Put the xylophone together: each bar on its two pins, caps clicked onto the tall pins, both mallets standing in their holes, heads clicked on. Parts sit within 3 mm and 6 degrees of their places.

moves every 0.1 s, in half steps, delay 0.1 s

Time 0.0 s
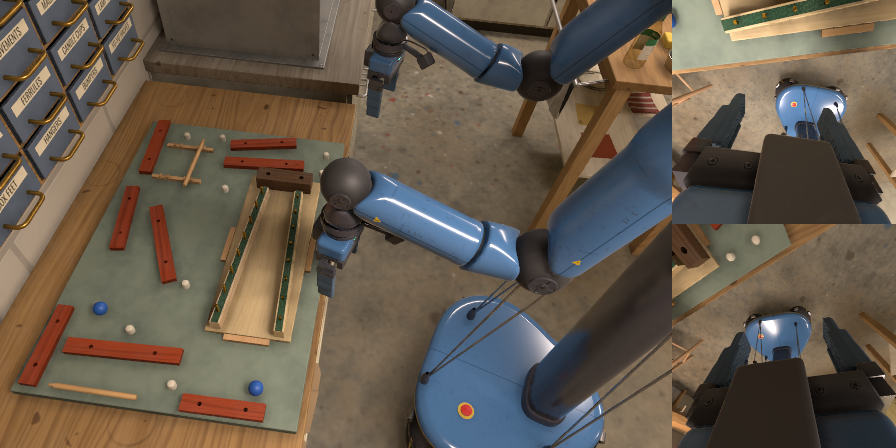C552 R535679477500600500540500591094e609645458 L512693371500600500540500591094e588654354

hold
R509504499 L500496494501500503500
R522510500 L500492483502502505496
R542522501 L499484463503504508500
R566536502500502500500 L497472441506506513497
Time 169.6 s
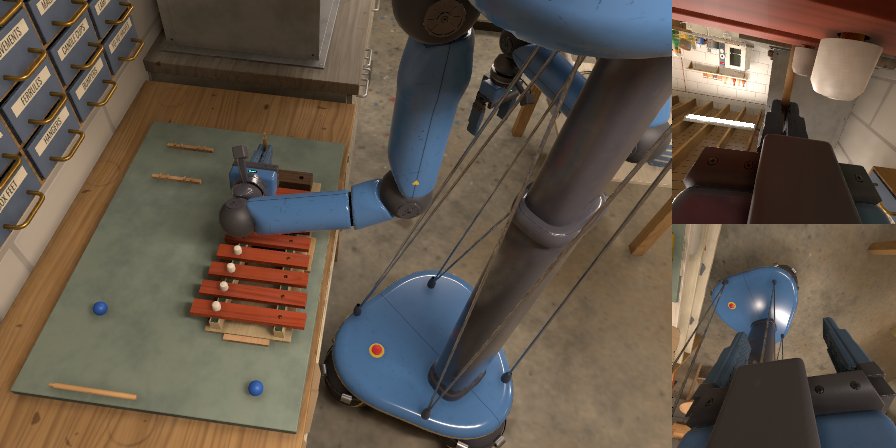C552 R605704489500600500582500557094e651652424 L472698454512517598401500512009e542668399

hold
hold
L500500500500500500511
hold
hold
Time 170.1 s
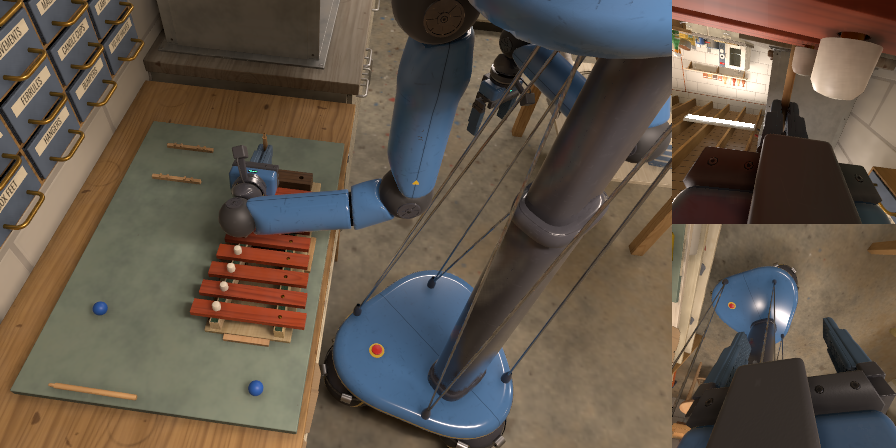C552 R605704489500600500582500557094e651652424 L472698454512517598401500512010e542668399

L502500501
L501500498
L498494484
L491488467497498501500
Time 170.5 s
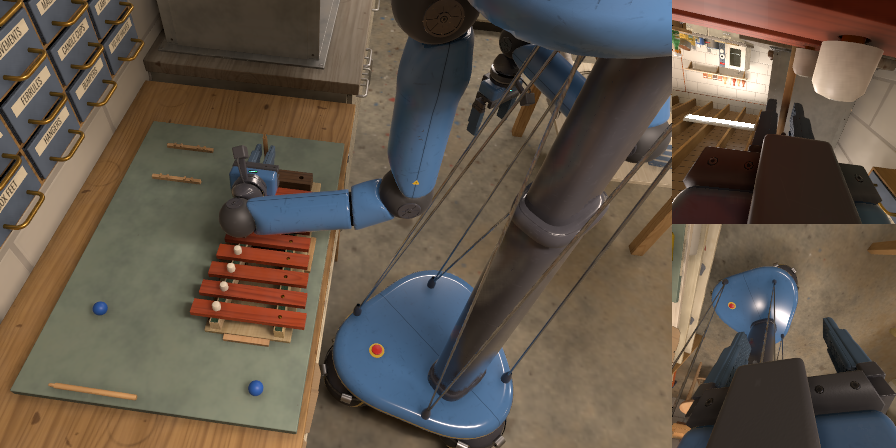C552 R605704490500600500582500557094e651652424 L472698454512517598401500512020e542668399

L473488442489488502500
L450492423478474500500
L433504414468462499500
L422514414460456497500
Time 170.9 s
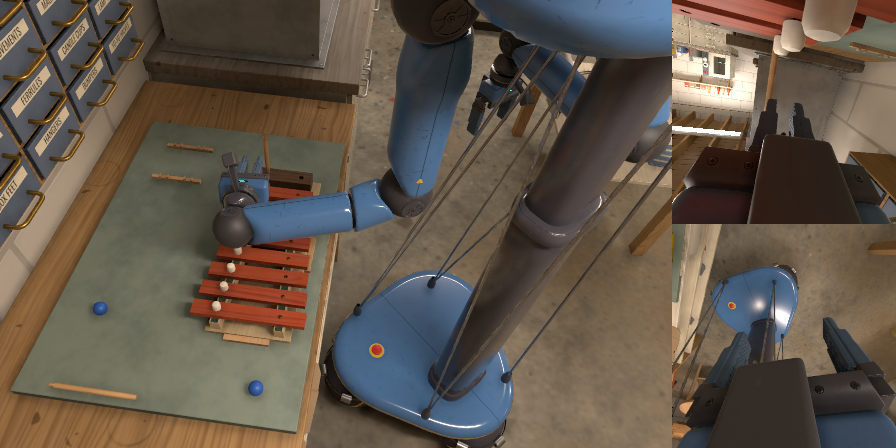C552 R605704490500600500582500557094e651652424 L464696440499528596400501499020e542668399

L417518414455452493500
L415520414455450489503
L416520412456448485500
L418518408458448482500
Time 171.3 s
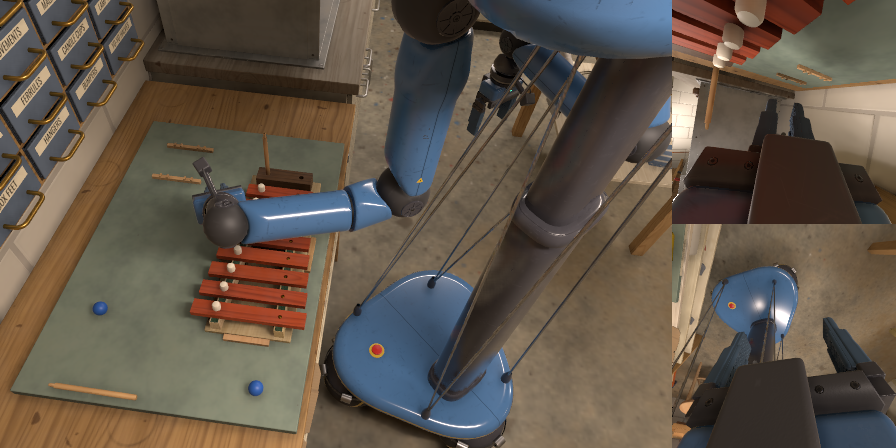C552 R605704490500600500582500557094e651652424 L446700421471558576407501463020e540668400

L419518409460450476500
L421516410463450475500
L425516411466450472500
L436516422472454472500
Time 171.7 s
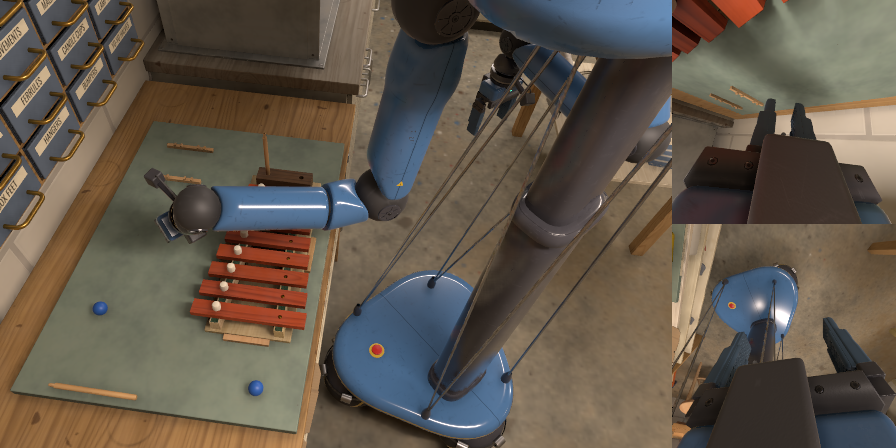C552 R605704489500600500582500557094e651652424 L429704401461582542427501432023e530668397

L455516444480468479500
L474516468487482489500
L490510487493492495500
L497502497
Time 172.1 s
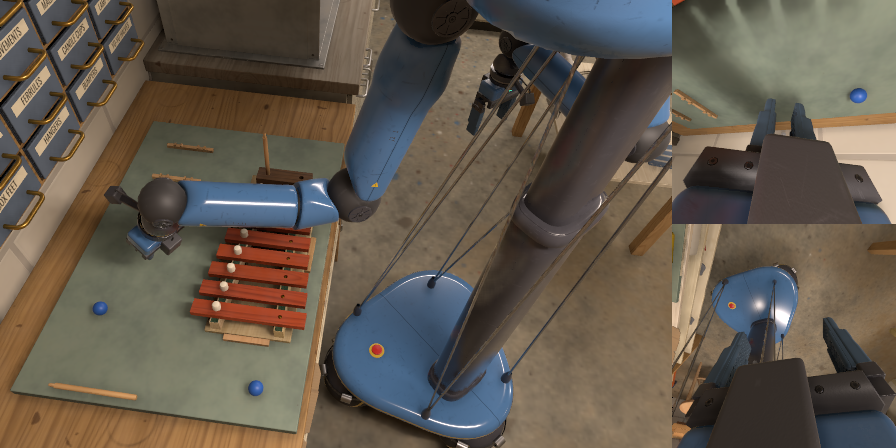C552 R605704489500600500582500557094e651652424 L420708390466591524443500418023e518666394

hold
hold
B499501500
B496504500
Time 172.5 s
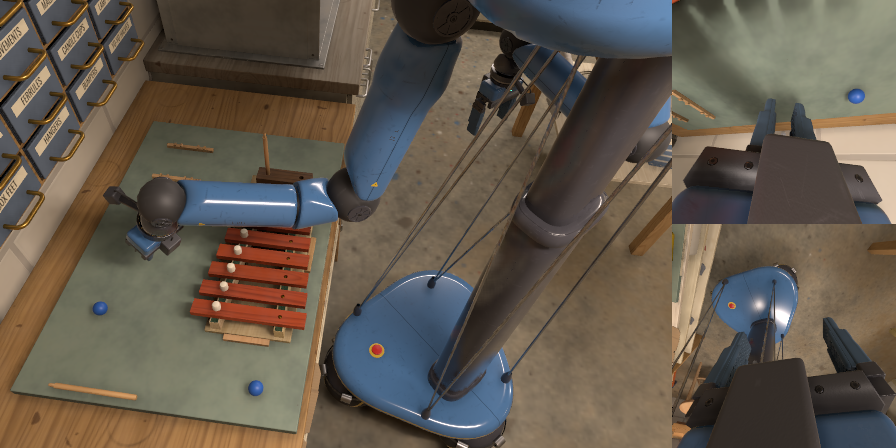C552 R605704490500600500582500557094e651652424 L420708390466591523443499418023e517666394

B490510500
B483516500
B477522499
B474526499
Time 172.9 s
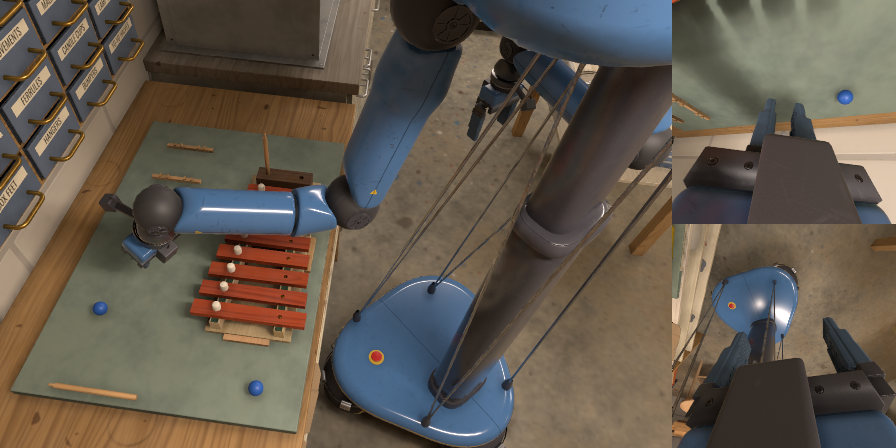C552 R605704481500600500583500556094e650652415 L419708382466591523443499418023e517666385

B471529499
B471529500
B472528500
B475525499
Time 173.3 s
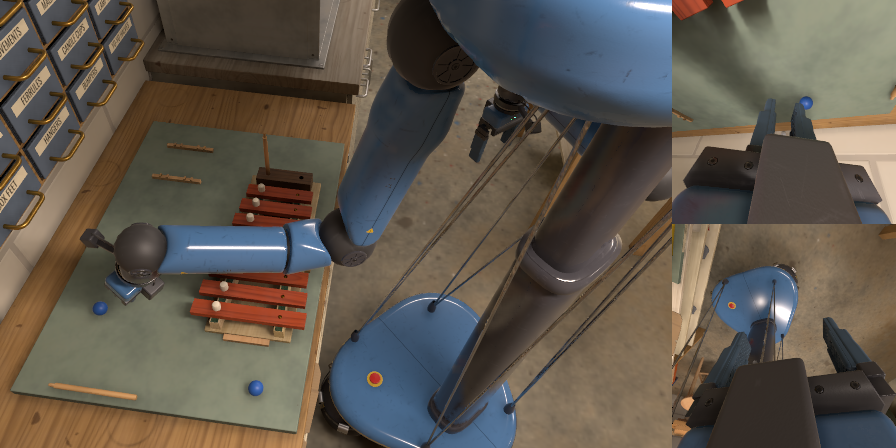C552 R603704464500600501583500556094e648652401 L417708365466591523443500418023e515666371

B479521499
B485515500
B491509500
hold
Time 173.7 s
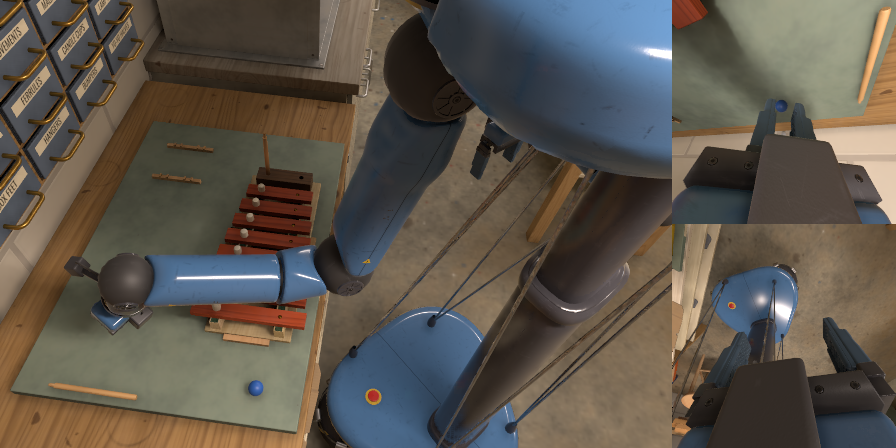C552 R601704452500600501583499556094e647652387 L416708353466591524443500418023e513666358

hold
L502498505
hold
hold
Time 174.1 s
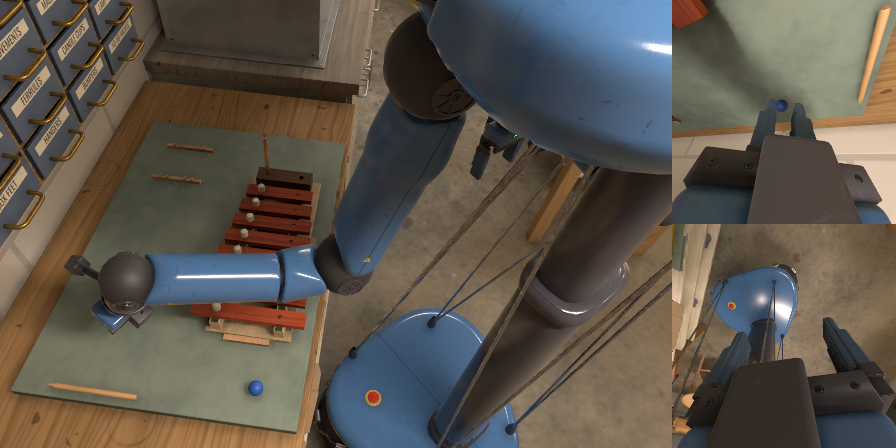C552 R601704453500600500583500556094e647652387 L416708354466591523443499418023e513666357

hold
L498502495499512497500 B500500500
L494504493497528497500
L492506488495548496500
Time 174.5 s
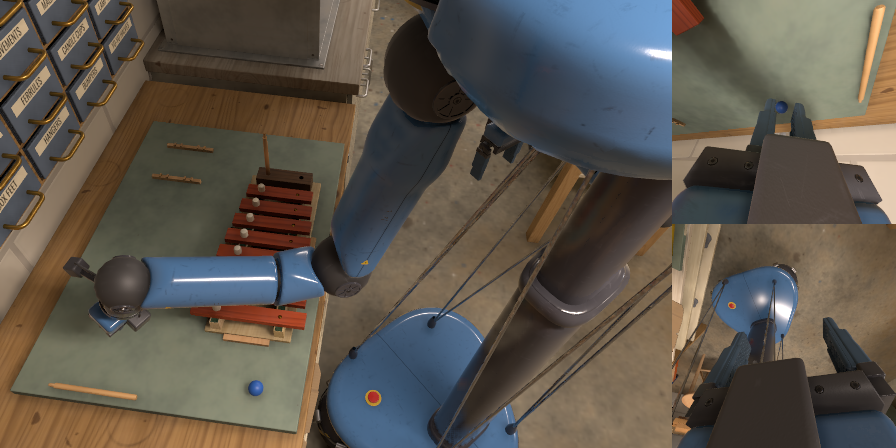C552 R601704452500600501583500556094e647652387 L416708353468592525437499422023e512665357

L489510483492562493500
L487510478490568492500
L489510474491570495500
L489510474491572496500
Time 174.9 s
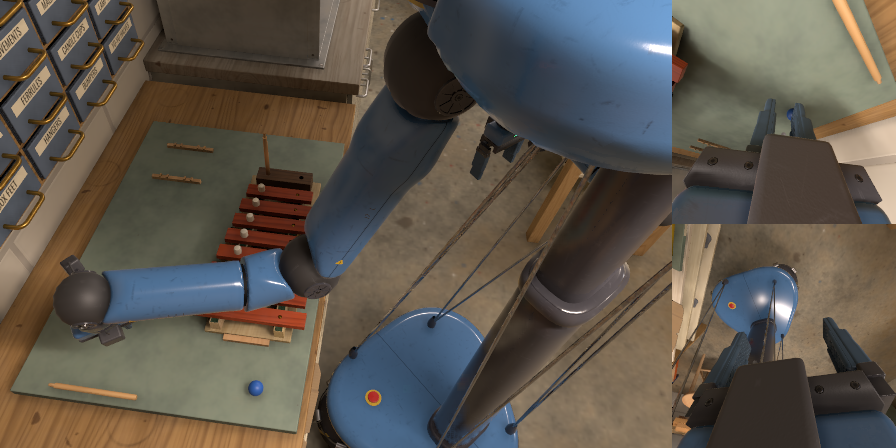C552 R601704452500600500583500556094e647652387 L413710349486594530409500459023e500661353

L489510474488572498500
L486510475487572499500
L486510475489572502500
L485510473488570504500
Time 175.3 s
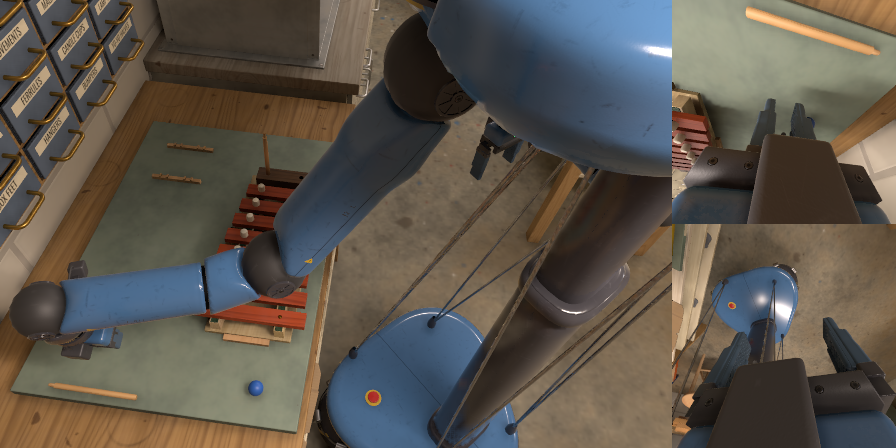C552 R601704452500600500583500556094e647652387 L411713343503597525401500512023e487655349

L484510470490570505500
L483510472490572505500
L483510472491572507500
L483510472490570509500
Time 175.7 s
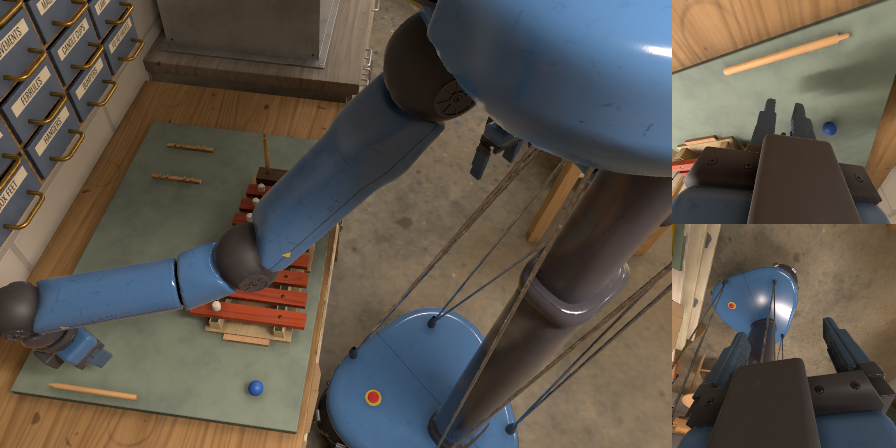C552 R601704452500600500583500556094e647652387 L407715337510599514421500562023e479649348

L480510473492570510500
L480508475494572510500
L480510473496572511500
L479512472496570511500
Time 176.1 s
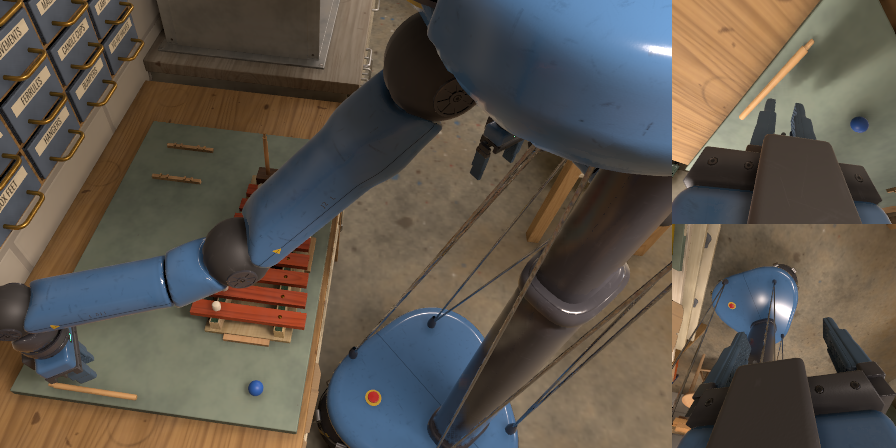C552 R601704452500600500583500556094e647652387 L403718331507600504465499594023e475646348

L480514475498566512500
L483516483499552508500
L490514487500536506500
L496508494500518504500
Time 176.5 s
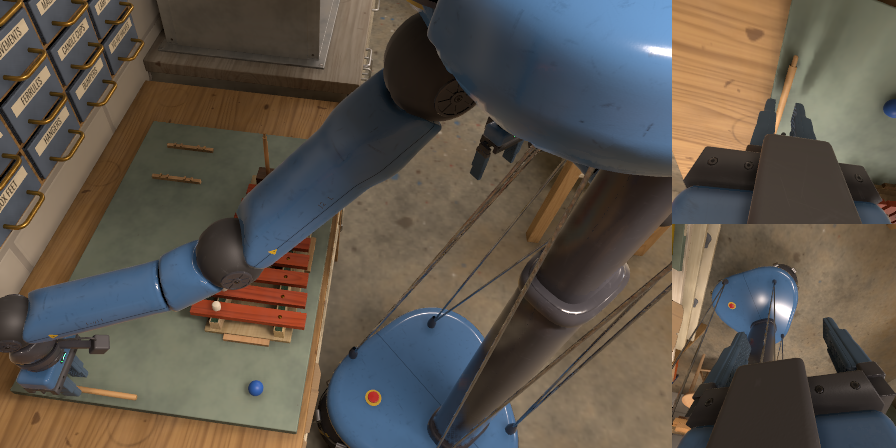C552 R601704452500600500583500556094e647652387 L398721326500600500511500599023e473644346

hold
hold
hold
L503512503498500499500
L504524506498498499500
